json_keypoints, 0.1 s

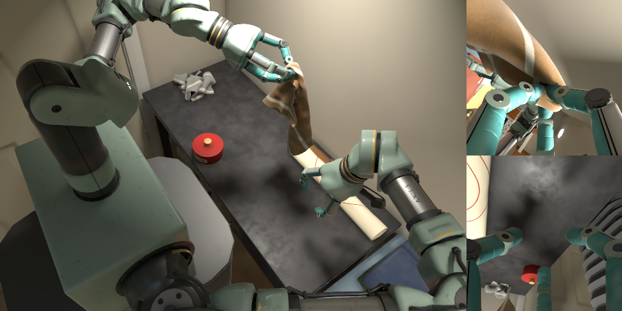R 449 -108 1022, -6 28 -96, -99 11 10, 57, tips 0 -36 147, 32 18 147, -32 18 147. L 457 69 1260, 55 -77 -34, 80 36 47, 0, tips 0 10 144, 6 -2 143, -8 -3 143. Base. Camera 36 -342 1732, 34 50 -80, 84 -55 2
{"right": {"points": [456.9, -141.6, 1136.7, 487.6, -112.4, 1017.9, 411.1, -104.1, 1025.3], "thumb": [0.0, -36.5, 146.6], "index": [31.8, 18.4, 146.6], "middle": [-31.9, 18.3, 146.6]}, "left": {"points": [390.9, 160.9, 1301.2, 464.7, 72.8, 1265.2, 448.3, 65.3, 1255.6], "thumb": [0.0, 10.1, 143.6], "index": [5.8, -2.3, 142.7], "middle": [-7.9, -2.8, 142.9]}, "base": [0.0, 0.0, 0.000]}

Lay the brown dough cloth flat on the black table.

{"right": {"points": [459.0, -163.2, 1143.4, 484.7, -113.9, 1031.0, 414.1, -101.7, 1043.7], "thumb": [0.0, -35.5, 146.6], "index": [30.8, 18.4, 146.6], "middle": [-30.9, 18.3, 146.6]}, "left": {"points": [390.9, 161.1, 1301.2, 466.9, 74.0, 1266.5, 446.2, 64.6, 1254.3], "thumb": [0.0, -4.7, 134.6], "index": [-11.4, 6.6, 130.0], "middle": [12.1, 6.9, 129.4]}}
